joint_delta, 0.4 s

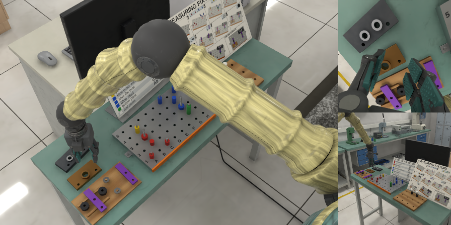R joints 121 0 0 85 -1 -36 66, 847 -222 98, 0 0 -100, -91 -42 0, 46. Torso joints 767. Camera 274 266 1212, 28 -54 -79, -91 -42 -3

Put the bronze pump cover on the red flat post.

R466415440489658515825500 T501
